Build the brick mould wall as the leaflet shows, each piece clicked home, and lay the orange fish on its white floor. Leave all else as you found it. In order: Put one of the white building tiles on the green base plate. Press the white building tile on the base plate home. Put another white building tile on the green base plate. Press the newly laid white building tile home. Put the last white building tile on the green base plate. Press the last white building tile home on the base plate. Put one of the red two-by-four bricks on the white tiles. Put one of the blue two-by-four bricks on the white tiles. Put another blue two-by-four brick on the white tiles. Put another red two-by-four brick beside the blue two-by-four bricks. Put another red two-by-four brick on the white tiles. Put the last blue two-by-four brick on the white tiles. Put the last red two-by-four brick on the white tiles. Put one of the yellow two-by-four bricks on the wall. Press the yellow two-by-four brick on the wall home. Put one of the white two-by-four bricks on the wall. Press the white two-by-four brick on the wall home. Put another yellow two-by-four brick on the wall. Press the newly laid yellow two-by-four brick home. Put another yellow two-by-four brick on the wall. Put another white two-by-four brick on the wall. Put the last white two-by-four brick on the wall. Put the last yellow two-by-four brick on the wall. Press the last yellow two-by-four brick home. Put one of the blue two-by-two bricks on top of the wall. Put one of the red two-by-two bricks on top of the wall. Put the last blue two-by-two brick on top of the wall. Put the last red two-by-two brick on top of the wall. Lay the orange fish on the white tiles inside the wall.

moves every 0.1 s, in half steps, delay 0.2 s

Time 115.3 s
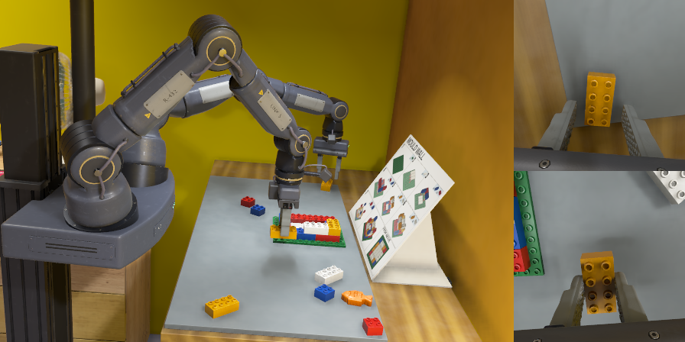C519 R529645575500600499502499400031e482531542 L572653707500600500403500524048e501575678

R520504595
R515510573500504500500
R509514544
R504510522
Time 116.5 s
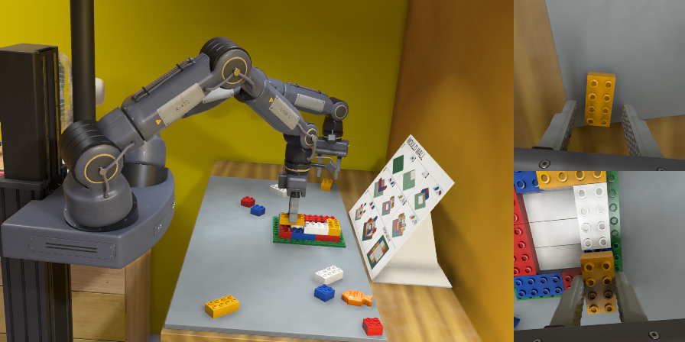C519 R536649601500600500498500400031e487544561 L572653707500600500403500524048e501575678

R501514498
R499512498
R499514498
R499516498
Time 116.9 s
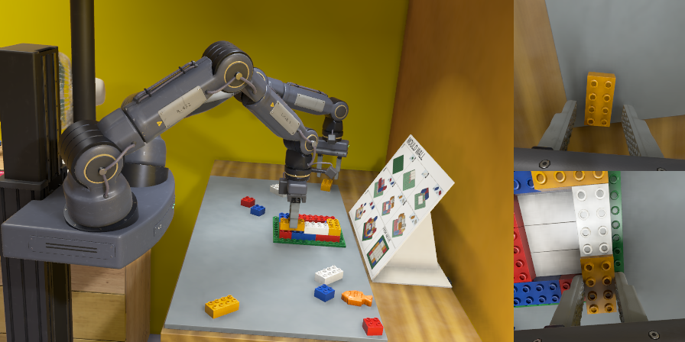C519 R537652601500600500498500400031e488546562 L572653707500600500403500524048e501575678

R499518498
hold
hold
hold
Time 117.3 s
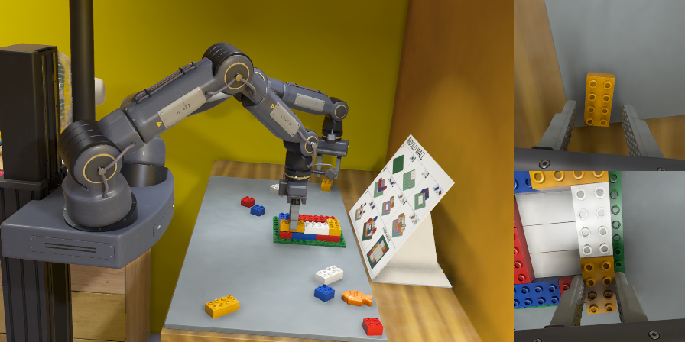C519 R537653601500600500498500400031e489547562 L572653707500600500403500524048e501576678

hold
R499508498
R497502497500500500510
R497500497500500500509
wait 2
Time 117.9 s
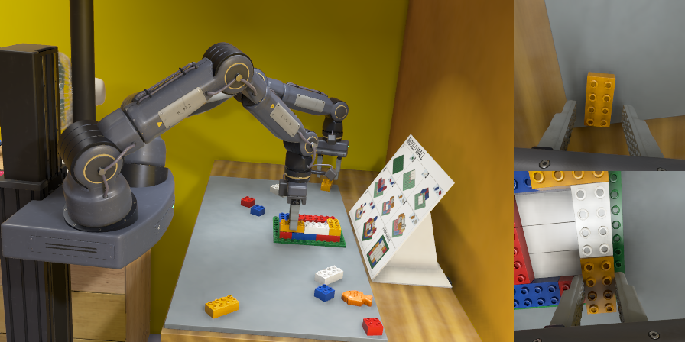C519 R537653601500600500498500400031e489547562 L572653707500600500403500524048e501576678

R498500499
hold
R498500499
R499492498
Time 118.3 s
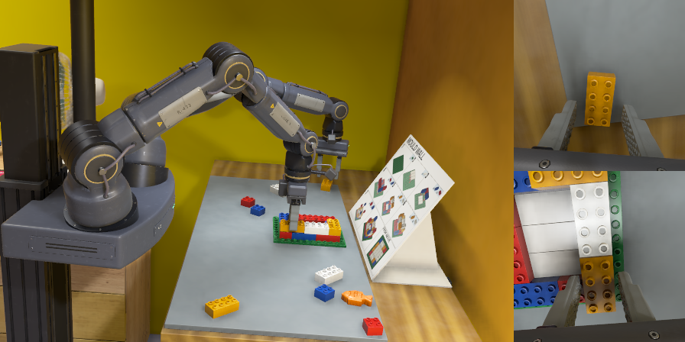C519 R537653601500600500498500400040e489546562 L572653707500600500403500524048e501575678

R499482498
R496478499
R496480499
R498488499
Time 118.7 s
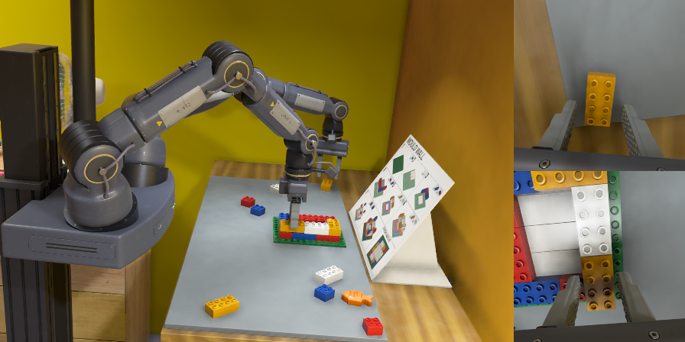C519 R537651601500600500498500400040e488545561 L572653707500600500403500524048e501575678

hold
hold
R499502498500500500473
hold
